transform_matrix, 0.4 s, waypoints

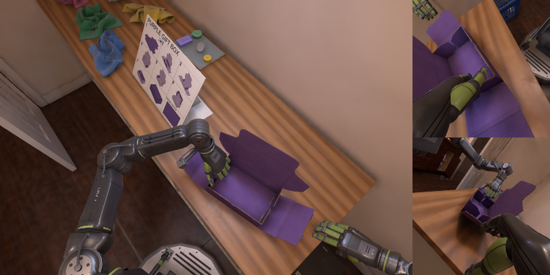R 480 -318 852, 2 32 -95, 2 95 32, 83, tips 15 1 126, 21 98 127, 4 100 125, -13 98 121, -28 98 106. L 487 147 826, 3 30 -95, 1 95 31, 0, tips 65 -96 79, 23 -80 105, 5 -84 111, -13 -78 106, -32 -68 91. Base. Camera 233 -17 1666, 38 25 -89, 56 -83 0
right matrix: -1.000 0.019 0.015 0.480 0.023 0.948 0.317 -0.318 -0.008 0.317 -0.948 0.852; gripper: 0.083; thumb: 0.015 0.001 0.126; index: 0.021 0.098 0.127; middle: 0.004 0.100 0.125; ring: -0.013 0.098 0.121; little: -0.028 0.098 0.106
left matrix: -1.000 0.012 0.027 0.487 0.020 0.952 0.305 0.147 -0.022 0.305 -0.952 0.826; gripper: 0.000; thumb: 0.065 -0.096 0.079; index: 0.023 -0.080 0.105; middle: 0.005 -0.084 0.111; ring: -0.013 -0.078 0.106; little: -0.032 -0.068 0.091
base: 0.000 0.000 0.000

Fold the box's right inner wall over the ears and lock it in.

right matrix: -1.000 0.023 0.019 0.482 0.029 0.928 0.371 -0.303 -0.009 0.372 -0.928 0.817; gripper: 0.079; thumb: 0.015 0.002 0.124; index: 0.021 0.094 0.125; middle: 0.004 0.093 0.126; ring: -0.013 0.091 0.121; little: -0.028 0.092 0.108
left matrix: -1.000 0.017 0.008 0.486 0.018 0.939 0.343 0.151 -0.001 0.343 -0.939 0.814; thumb: 0.064 -0.096 0.079; index: 0.025 -0.082 0.106; middle: 0.004 -0.085 0.111; ring: -0.016 -0.082 0.108
base: 0.000 0.000 -0.001
